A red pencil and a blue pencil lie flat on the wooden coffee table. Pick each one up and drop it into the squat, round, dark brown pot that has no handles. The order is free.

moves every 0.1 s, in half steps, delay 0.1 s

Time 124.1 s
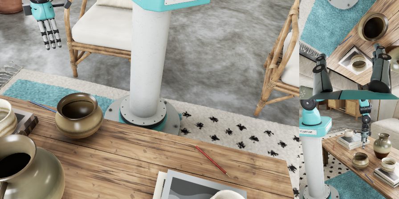C542 R422611442500600500553500415106t500436622i519562623m500562623r481562623

hold
Ri500502499r500502499
Ri500509496r500509496
Ri500512494r500512494
Ri500519488r500519488
Ri500515490r500515490
Ri500511492r500511492
Ri500506495r500506495
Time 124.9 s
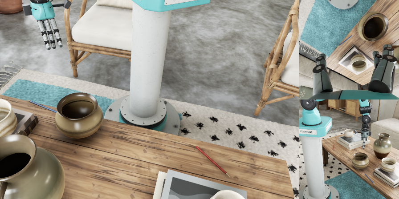C542 R422611442500600500553500415106t500436622i519580613m500562623r481580613

hold
hold
R516506494500504500500t500504500m500496500
R543518484501512498500t500507500m500493500
R567528474501518496500t500510500m500490500
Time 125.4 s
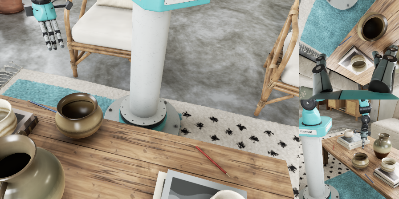C542 R425612441501600500551500414106t500438622i519585610m500560624r481585610

R585534470501522496500t500511499m500490499
R592536467501524496500t500509499m500490499
R598538466501524496500t500508499m500490498
R596538465501524496500t500506500m500490494
R596538465501522496500t500506499m500489491
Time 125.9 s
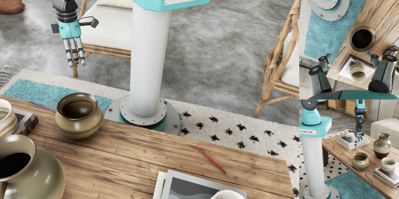C542 R448622433505600500532499405077t500452622i519585610m500543622r481585610

R593538466499522494500t500506497m500489488
R596538465499522494500t500508494m500490491
R598538466499522494500t500509491m500490495
R596538465500522497500t500509489m500490498
R594538464498522496500t500510491m500489500
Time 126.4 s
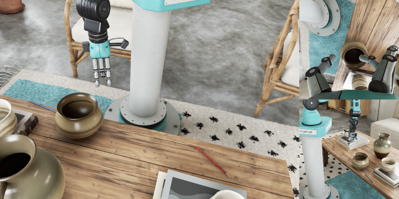C542 R477633423509600499509498400046t500464614i519585610m500525609r481585610

R595538467498522496500t500508494m500495500
R595538467498522496500t500507497m500495500
R593538466498520496500t500506500m500496500
R598540466499522494500t500507501
R596540468499522494500t500506501
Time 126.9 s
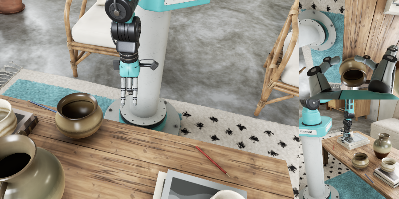C542 R503644413512599496489497401027t500475608i519585610m500517609r481585610

R592538467498522496500t500505500
R593538466498522496500t500504500
R595540467496524495500t500504500
R594542468496524495500t500500499i500501499m500498499r500501499
R595542467496524495500t500503498i500499500m500493497r500499500
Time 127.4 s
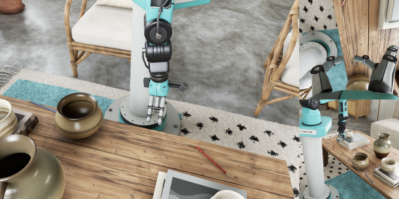C542 R526653405514599492470497405021t500480608i519585610m500516609r481585610

R595542467498524496500t500502500i500501499m500501500r500501499
R592544467498526496500t500502500i500503497m500502501r500503497
R592546467495526497500i500502498r500502498
R591546469493528495500t500501500i500503497r500503497
R591548469493530495500
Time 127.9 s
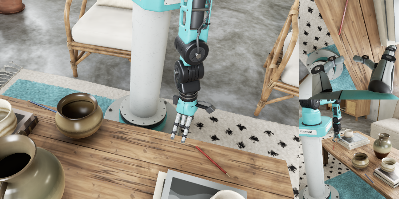C542 R553667395515598485446496416018t500482608i519583611m500515609r481583611

R584552471495534497500
R573552476493536495500
R554546482493532495500
R529534491495524497500
R511520495497516498500
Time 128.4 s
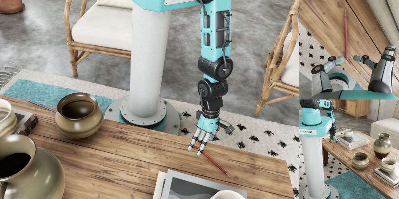C542 R570679389513596477424495435018t500483608i519583611m500515609r481583611

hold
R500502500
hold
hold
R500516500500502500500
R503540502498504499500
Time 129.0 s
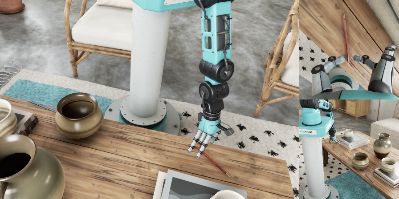C542 R570681389513596476422495438018t500483608i519583611m500515609r481583611

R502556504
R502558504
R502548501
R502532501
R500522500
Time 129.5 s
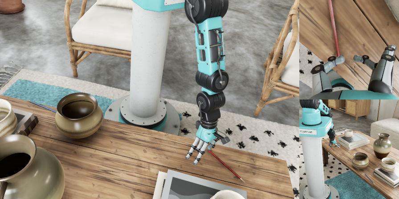C542 R571694390512596475421495439018t500483608i519583611m500515609r481583611

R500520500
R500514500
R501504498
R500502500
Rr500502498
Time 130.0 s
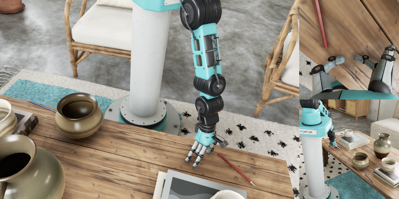C542 R571697390513596475421494439018t500483608i519583611m500515609r481583611

hold
R504488501500500497500r500503498
R514468500496500495500r500503497
R532454500493498490500r500504496
R550450502489498485500r500502498
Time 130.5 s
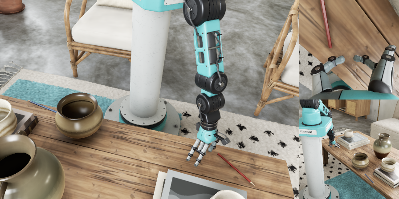C542 R574692390517595472421496439018t500483608i519583611m500515609r481585609

R557460503488498482500
R550474502490496486500
R533486502494498491500
R514494500
R503498500500500497500
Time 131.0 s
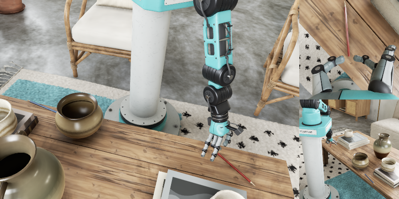C542 R585685390527590466422500438018t500483608i519583611m500515609r481586608

hold
hold
Rt500498503m500503503
Rt500488511m500513511
Rt500471516m500530515
Rt500461512m500538511
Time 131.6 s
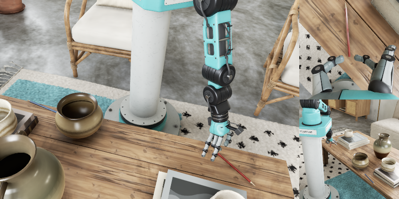C542 R585685390528590466422500438032t500477614i519583611m500523617r481586608

Rt500466505m500533503
Rm500520498
Rt500488497
hold
Rt500497499i500503497m500501500
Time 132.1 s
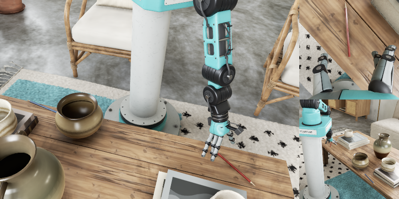C542 R585685390528590466422500438106t500439623i519583611m500561623r481586608

R500504500t500502499m500496500
R500512500t500506500m500492500
R500516500t500510500m500490500
R500516500t500511500m500490500
R500516500t500509500m500489500
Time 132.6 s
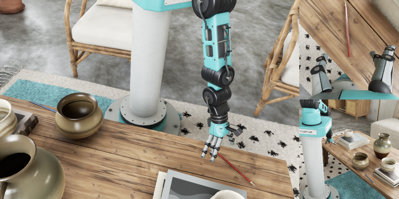C542 R585687390528590466422500438094t500444622i519583612m500553623r481586608

R500516500499498502500t500508500m500489500
R499514502t500506499m500489499
R500510500500500500500t500506499m500489500
R500510500t500506499m500489500
R500510500t500508499m500488500
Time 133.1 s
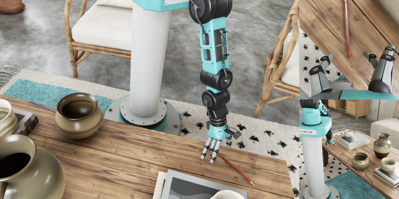C542 R585691390527590466422500437067t500455622i519583612m500537623r481586608

R500508500t500508500m500488500
R500506500t500509500m500488500
R499506502t500509500m500490500
R500506500t500508500m500495500
R500506500t500508500m500496500
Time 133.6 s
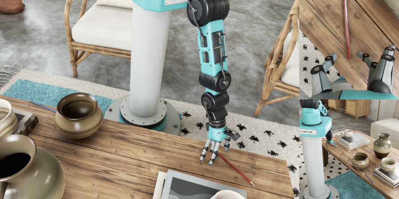C542 R585693390527590466422500437040t500466622i519583612m500520623r481586608

R500506500t500509500
R500506500t500511500
R500506500t500503500m500495499
R500508500t500512497i500501499m500481493r500496503
R497510500t500521492i500499501m500470484r500495504
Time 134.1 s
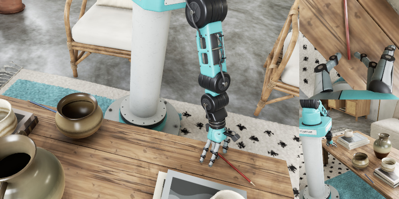C542 R585694390528590466422500437028t500474622i519583612m500517623r481586608

R496510499t500524490i500496503m500471482r500495504
Rt500501502i500503497m500516506r500503498
Rt500497504m500523509r500504497
Rt500496504i500506495m500526508
Rt500494504m500509503
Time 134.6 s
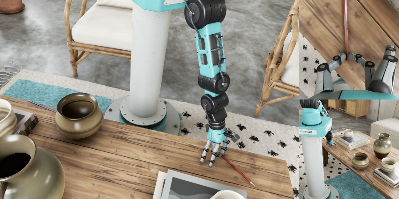C542 R585694390528590466422500437010t500484619i519582612m500509621r481585609

Rt500499502m500498501
R498508503t500503501m500497500
Rm500495500
R498510503t500504501m500495500
Rm500495500
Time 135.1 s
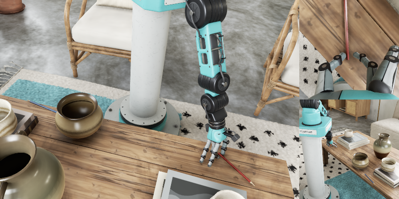C542 R585694390528590466422500437014t500486621i519586609m500514623r481586609

Rt500504500m500495500
R485508507t500504500m500495500
R470506515t500505500m500495500
R459506523m500495500
R458506524t500500499m500498499
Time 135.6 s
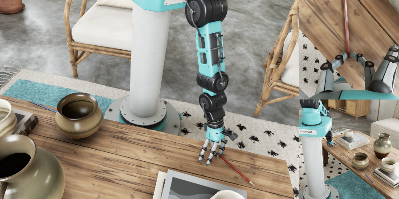C542 R582694392528590466422500437004t500489622i519586609m500508623r481586609

R457506526t500503499i500499501m500493497r500499501
R457506526t500506497i500496503m500489494r500496503
R460506525t500508497i500494505m500487494r500495504
R460506525t500505498m500492496r500495504
R470506518t500504499i500495504m500494498r500495504
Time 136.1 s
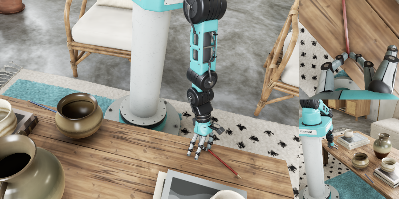C542 R573694397528590465422500437002t500490621i519583611m500506622r481583611

R486506510i500495504r500495504
R494506505m500494497r500495503
Ri500499501r500498501
Ri500502499r500499501
Rt500501500m500497499r500501500
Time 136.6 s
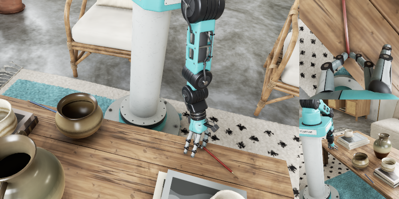C542 R569694399528590465422500437002t500490621i519578615m500506622r481577616

Rt500487505i500503497m500513505r500503498
Rt500468507m500530506r500505496
Rt500451502i500504497m500544502
Rt500453500i500510492m500547499r500505496
Rt500460496i500509492m500534495
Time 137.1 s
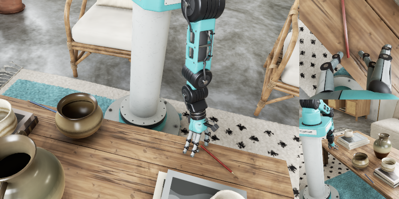C542 R569693399528589465422500438052t500471628i519579615m500537628r481579614

Rt500472493i500506495
Rt500481492r500503497
Rt500491496i500502498m500503498r500505496
R500494497t500501499m500497499
R501484498502500501500t500508501m500493500
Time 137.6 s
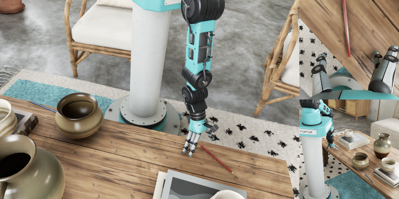C542 R569695400527590466422500437106t500435621i519586609m500562623r481583612

R503480495502500504500t500511500m500490500
R506484495504500505500t500511500m500490500
R509490491504500508500t500509500m500490500
R510496493504500508500t500508499m500490498
R511498491506498509500t500506499m500489494
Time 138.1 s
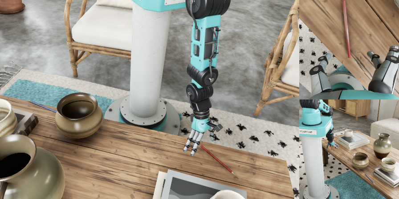C542 R570691398523592468422498437083t500450622i519586609m500548623r481585610

R510500490507498510500t500506499m500489490
R510502490506500509500t500507496m500489488
R509504491506500509500t500508493m500490491
R507504493504500508500t500508491m500490495
R506504495503500507500t500509489m500490498
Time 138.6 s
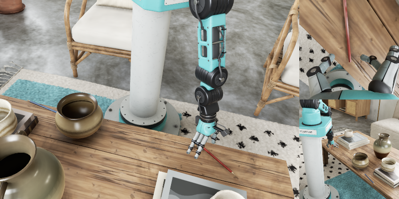C542 R573692396515595474423495436052t500461616i519586609m500528610r481585610

R505506496t500510491m500490499
R505508496500498503500t500508495m500495500
R501510498t500507498m500495500
R500512500502500501500t500506500m500496500
R500512500t500506500m500496500
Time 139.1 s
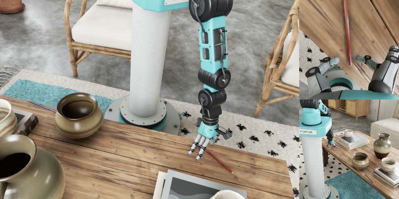C542 R573694395512596475424493436032t500473607i519586609m500519609r481585610

R500512500t500506500
R500514500t500505500
R500516500t500504500
R500516500t500504500
R500516500t500500499
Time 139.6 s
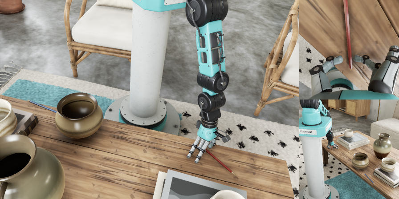C542 R574698395512596476424494436021t500480607i519586609m500516609r481585610

R497514500t500502500i500499501m500495498r500500499
Rt500504499i500495504m500490495r500498502
Rt500508498m500486492r500495504
Rt500507499i500495504m500490495r500493505
Rt500500504i500504497m500509505r500499500
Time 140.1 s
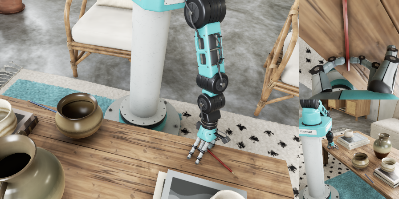C542 R574698395512596475424493436006t500485604i519582612m500505603r481585610

Rt500497505m500512507r500502498
Rt500496506m500514506
Rt500497506i500501499m500504502
Rt500501504m500497502
R498510503t500503503m500496501
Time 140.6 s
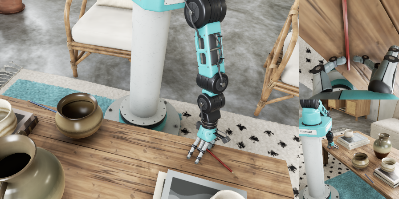C542 R574698395513596476424494436014t500486605i519586609m500515608r481587608

Rm500496501
Rt500503502m500495500
Rm500496501
Rm500496501
Rt500498502m500499500r500499501
Rt500499500i500497502m500497498r500497503
R495506504t500501500i500495504m500494497r500495504
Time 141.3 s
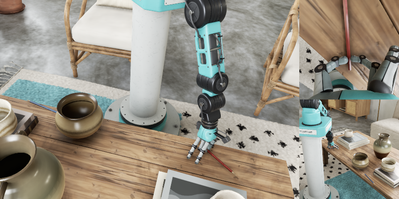C542 R574698395513596475424494436005t500490606i519586609m500509608r481587608

R495498504i500495504m500494497r500495504
R498490503t500503500i500495504r500495504
R500486500t500504499i500495504m500494498r500495504
R500476500i500494504m500495498r500495504
R500466500t500502500i500494504m500498499r500495504
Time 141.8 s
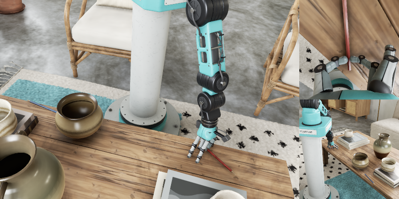C542 R573696395512596476424493436003t500490606i519579615m500507608r481580613

R501458498t500501500i500494504m500498499r500494504
R500456500r500496502
R500464500i500499501m500497499r500499501
Rt500502499r500499501
hold
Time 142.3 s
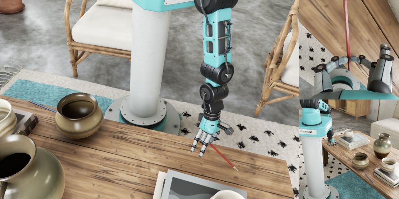C542 R573686395512596475424493436004t500490607i519573619m500508609r481576617

Ri500502499r500502499
hold
R490484503502506501500i500502498r500503498
R474458506507514505500i500503498r500503498
R457434509510522507500
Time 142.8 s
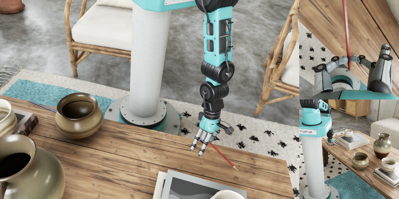C542 R572685396512596476423493437004t500490607i519575617m500508609r481577616

R443424511514528508500i500500499
R434422514516532509500t500503499i500501500m500496498
R428426515517534507500i500499501m500495497r500499501
R425432515519534508500t500504498i500494503m500494497r500497502
R424440514520534507500i500495503m500493496
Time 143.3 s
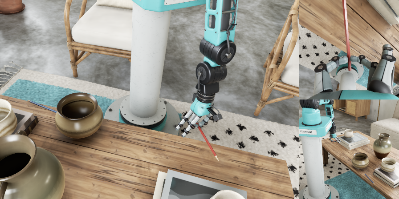C542 R555664400499599488408495461003t500490607i519577616m500508609r481578615

R422444516519534504500t500504498m500492496r500497502
R421448518518534503500i500496502r500497502
R418454518518534503500i500495502m500493497r500497502
R418458518520534502500t500502499i500496502m500496498r500498501
R418462518520532499500i500501500m500497498r500501499
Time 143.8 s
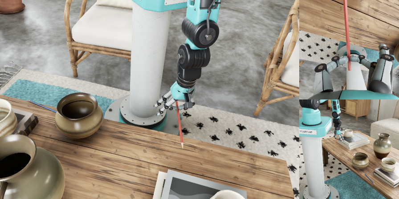C542 R535650404495600504401496489003t500490607i519569620m500508609r481574618

R417464517518532498500i500503499m500496498
R416466519520534497500i500504498m500497498r500501499
R417470520520534497500i500503498
R413474519518534496500
R417478520516532494500
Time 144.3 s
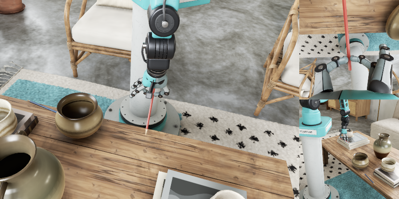C542 R511640410503597524403497522003t500490607i519572619m500508609r481574618

R416480519517534493500
R418482518516532492500
R417486520516532492500
R418490518517534490500
R421496518515534489500
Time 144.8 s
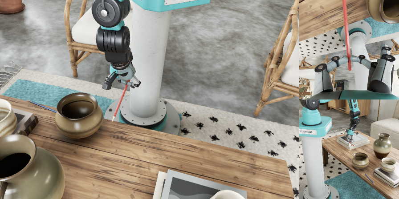C542 R489635416519592535414499551003t500490607i519573618m500508609r481574618

R421500518514534488500
R423508519514532488500
R422516516512532486500
R427534512509532487500
R430552509508530489500
